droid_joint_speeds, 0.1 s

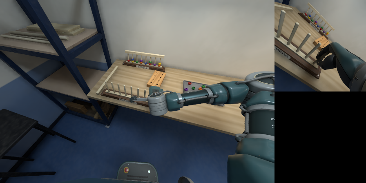R joints 93 40 -111 134 27 -89 108, 481 -70 956, 26 -4 -96, 96 -10 26, 0, tips 14 39 124, 24 55 126, 6 54 125, -10 41 59, -22 40 54. Torso joints 700. Base. Camera 130 0 1418, 65 4 -76, 5 -100 0

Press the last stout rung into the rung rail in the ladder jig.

[-0.16, -0.02, -0.08, -0.08, -0.20, 0.04, 0.05, 1.00, 0.000, 0.000, 0.000, 0.000, 0.000, 0.000, 0.000, 0.000, 0.000, 0.000, 0.000, 0.000, 0.000, 0.000, 0.000, 0.000, 0.000, 0.000, 0.00]
